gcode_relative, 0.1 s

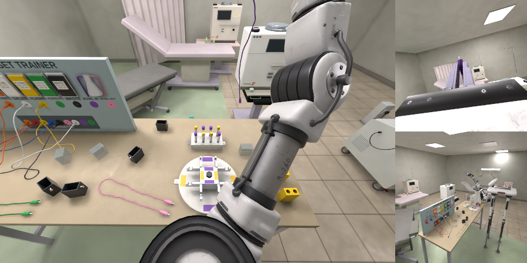R 906 -155 877, 92 -1 38, -1 -100 -2, 10. Base. Head 0 45. Camera 251 0 628, 71 0 -71, 0 -100 0

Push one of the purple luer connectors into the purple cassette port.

G91 G1 X0.0 Y0.0 Z0.0 A0.0 B0.0 C0.0 S0.0
